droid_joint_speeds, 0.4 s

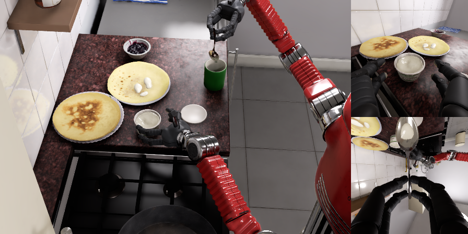R joints -19 68 83 90 135 -94 -131, 348 -564 1150, 67 71 -24, -73 68 0, 1, tips 19 -9 146, 18 8 147, -18 10 146, -18 -10 146. L joints 82 -14 -69 70 -136 40 -68, 588 -368 968, 43 -83 -36, -89 -46 0, 104, tips 18 60 147, 18 -60 146, -18 -60 147, -18 59 147. Torso joints 297. Camera 754 622 2066, -16 -67 -73, -98 21 1

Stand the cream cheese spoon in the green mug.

[-0.04, -0.30, -0.13, 0.12, -0.07, -0.02, -0.24, 1.00, 0.000, 0.000, 0.000, 0.000, 0.000, 0.000, 0.000, 0.000, 0.000, 0.000, 0.000, 0.000, 0.01, 0.04, 0.01, 0.08, -0.01, 0.05, 0.03, 0.17, 0.000, 0.000, 0.000, 0.000, 0.000, 0.000, 0.000, 0.000, 0.000, 0.000, 0.000, 0.000, -0.002]
